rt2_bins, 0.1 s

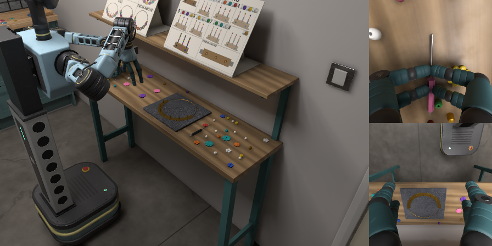R 251 -351 1071, 0 0 -100, 0 100 0, 112, tips 19 -66 131, 19 66 131, -19 66 131, -19 -66 131. L 449 147 799, -3 -12 -99, -97 22 0, 0, tips 19 6 108, 19 -7 108, -19 -9 109, -19 10 109. Base. Camera -412 -1419 1706, 55 59 -58, 73 -68 1

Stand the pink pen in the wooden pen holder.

0 128 128 128 128 128 128 0 128 128 128 128 128 128 128 128 128 128 128 128 128 128 132 128 128 128 255 128 128 128 128 128 128 128 128 128 128 128 128 128 128 128
